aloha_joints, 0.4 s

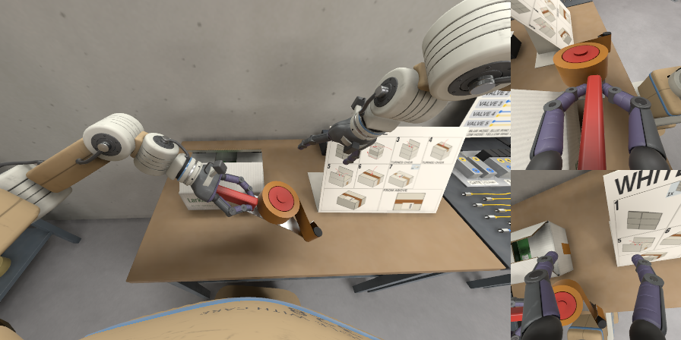R joints 123 28 -109 114 -66 -1 -81, 457 -163 241, 44 13 -89, -15 -96 -22, 118, tips 0 -68 148, 0 66 149. L joints 60 38 -55 118 -65 5 153, 327 41 178, -5 -79 -61, -99 11 -6, 15, tips 0 15 145, 0 -17 146. Torso joints 555. Base. Head 4 48. Camera 97 7 562, 66 5 -75, 7 -100 0
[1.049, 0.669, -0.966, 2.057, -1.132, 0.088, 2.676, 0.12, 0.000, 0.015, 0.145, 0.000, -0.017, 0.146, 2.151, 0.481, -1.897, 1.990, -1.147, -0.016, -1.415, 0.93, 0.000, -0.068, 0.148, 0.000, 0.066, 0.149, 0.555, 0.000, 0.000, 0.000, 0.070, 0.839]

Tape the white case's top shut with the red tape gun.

[1.513, 0.547, -1.095, 2.020, -1.239, 0.176, 2.680, 0.01, 0.000, -0.008, 0.133, 0.000, 0.019, 0.126, 2.146, 0.482, -1.899, 1.994, -1.144, -0.023, -1.413, 0.99, 0.000, -0.071, 0.146, 0.000, 0.071, 0.147, 0.557, 0.000, 0.000, 0.000, 0.071, 0.839]
